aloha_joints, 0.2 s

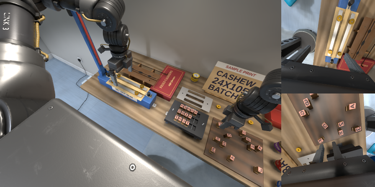R joints 98 25 -114 103 -68 3 84, 511 -194 84, 0 0 -100, -99 13 0, 27. L joints 123 48 -122 126 -72 14 73, 431 331 209, 0 0 -100, 100 -2 0, 110. Torso joints 761. Base. Camera 114 38 621, 52 31 -80, 51 -86 0
[2.153, 0.841, -2.135, 2.199, -1.260, 0.241, 1.266, 1.00, 1.711, 0.439, -1.994, 1.793, -1.189, 0.044, 1.470, 0.25, 0.761, 0.000, 0.000, 0.000]

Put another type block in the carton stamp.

[2.147, 0.840, -2.136, 2.200, -1.258, 0.234, 1.266, 1.00, 1.703, 0.552, -2.034, 1.801, -1.163, 0.022, 1.414, 0.25, 0.764, 0.000, 0.000, 0.000]
